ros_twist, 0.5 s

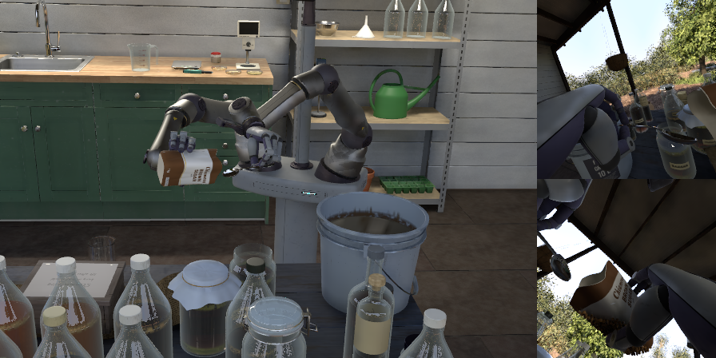R 816 -74 322, 92 38 -10, 4 17 98, 78, tips 18 1 137, 27 97 139, 6 93 138, -16 96 134. L 720 103 295, 60 23 -77, -40 -74 -54, 0, tips 18 -41 112, 24 -58 113, 6 -37 101, -11 -28 77. Camera 2185 616 856, -89 -30 -35, -33 94 3

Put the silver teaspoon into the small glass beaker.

right_twist: {linear: {x: 0.000, y: 0.000, z: 0.000}, angular: {x: 0.00, y: 0.00, z: 0.00}}
right_gripper: {position: 0.062}
right_thumb: {thumb_x: 0.000, thumb_y: 0.000, thumb_z: 0.000}
right_index: {index_x: 0.000, index_y: 0.000, index_z: 0.000}
right_middle: {middle_x: 0.000, middle_y: 0.000, middle_z: 0.000}
right_ring: {ring_x: 0.000, ring_y: 0.000, ring_z: 0.000}
left_twist: {linear: {x: 0.053, y: -0.087, z: -0.003}, angular: {x: -0.03, y: 0.01, z: -0.08}}
left_gripper: {position: 0.000}
left_thumb: {thumb_x: 0.000, thumb_y: 0.000, thumb_z: 0.000}
left_index: {index_x: 0.000, index_y: 0.000, index_z: 0.000}
left_middle: {middle_x: 0.000, middle_y: 0.000, middle_z: 0.000}
left_ring: {ring_x: 0.000, ring_y: 0.000, ring_z: 0.000}
